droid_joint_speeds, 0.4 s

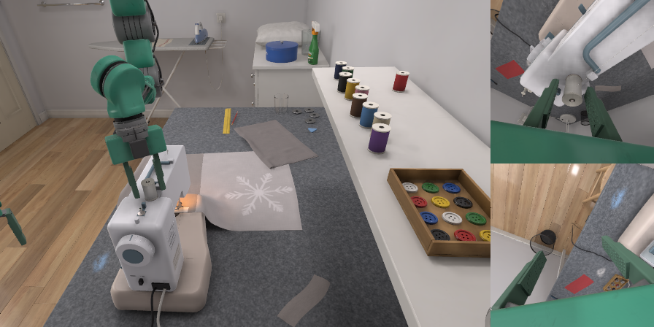R joints 1 -49 26 120 139 119 139, 228 -238 223, 0 0 -100, 0 100 0, 104. L joints -25 -27 30 111 39 -124 59, 363 89 309, 26 -3 -97, 13 99 0, 46. Torso joints 575. Base. Camera 936 -46 738, -69 47 -55, 58 81 -3

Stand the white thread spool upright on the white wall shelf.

[0.00, 0.00, 0.00, 0.00, 0.00, 0.00, 0.00, 0.00, -0.01, 0.00, 0.00, 0.00, -0.01, 0.02, 0.00, 0.94, 0.000, 0.000, 0.000, 0.000]
